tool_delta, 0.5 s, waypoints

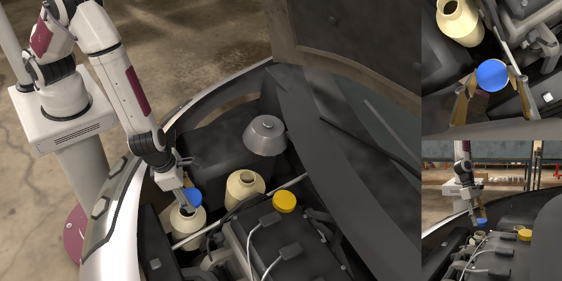R -42 854 537, 34 94 3, 10 0 -100, 69. Camera 1229, 2 75 67, 100 -3 0

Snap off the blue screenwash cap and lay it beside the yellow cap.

R606540452500510500498
